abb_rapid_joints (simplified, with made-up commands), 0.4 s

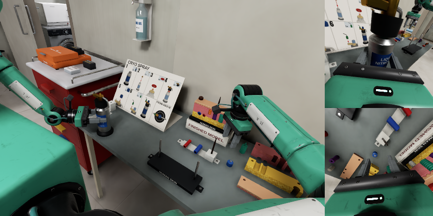R joints 88 52 -84 88 -92 92 -94, 656 -348 132, 3 2 -100, 77 64 4, 52. L joints -65 125 17 122 -84 -49 -16, 539 216 96, 66 -74 -8, -75 -66 0, 60. Torso joints 545. Base. Camera 49 -330 591, 76 37 -53, 47 -88 7
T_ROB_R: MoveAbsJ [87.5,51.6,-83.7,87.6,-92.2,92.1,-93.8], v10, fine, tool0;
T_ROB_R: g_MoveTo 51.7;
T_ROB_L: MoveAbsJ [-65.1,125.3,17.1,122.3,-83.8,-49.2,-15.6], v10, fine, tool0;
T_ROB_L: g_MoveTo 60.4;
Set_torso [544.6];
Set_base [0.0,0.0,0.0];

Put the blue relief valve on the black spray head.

T_ROB_R: MoveAbsJ [82.5,51.7,-85.5,84.0,-94.8,87.7,-102.9], v200, fine, tool0;
T_ROB_L: MoveAbsJ [-65.2,125.2,17.1,122.4,-83.8,-49.2,-15.7], v10, fine, tool0;
T_ROB_L: g_MoveTo 50.7;
Set_base [0.0,-0.1,0.0];
